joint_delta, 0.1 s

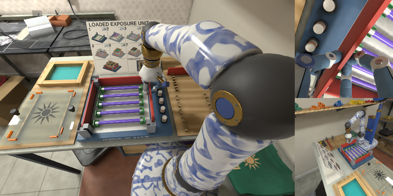R joints 19 0 34 111 3 72 -75, 388 102 132, -4 3 -100, 0 100 3, 3, tips 0 -11 144, 5 7 142, -4 7 142. Torso joints 364. Base. Head -5 53. Camera 14 145 580, 60 -5 -80, -9 -100 0

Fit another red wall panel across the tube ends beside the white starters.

R499498499529498463500546t500537467i464475453m536475453 B500500500 E499500
